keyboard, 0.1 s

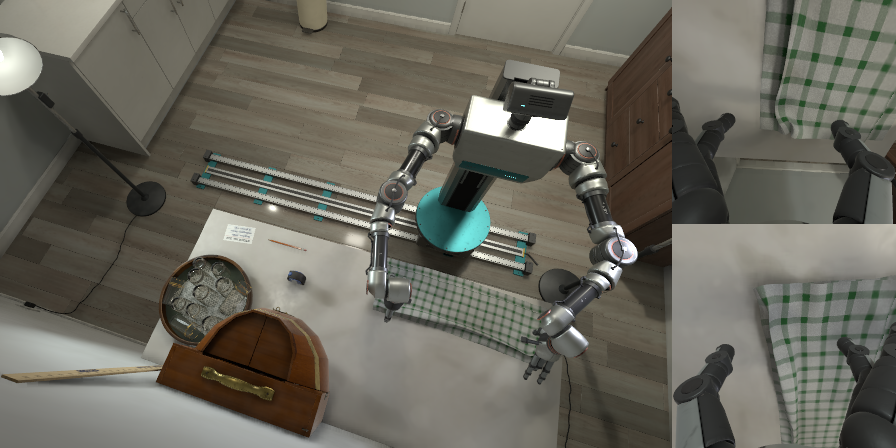R 169 1418 292, 1 100 3, 31 -3 95, 114, tips 0 -65 145, 23 103 129, 0 66 147, -23 103 129. L 669 1419 121, 0 100 -1, 31 1 95, 106, tips 0 62 145, 23 -102 129, 0 -61 147, -23 -102 129. Base. Camera 2272, -3 92 40, 100 3 0

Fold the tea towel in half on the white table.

R> d5 r1 w12 z13 L> d3 r1 w7 k2 j1 z5
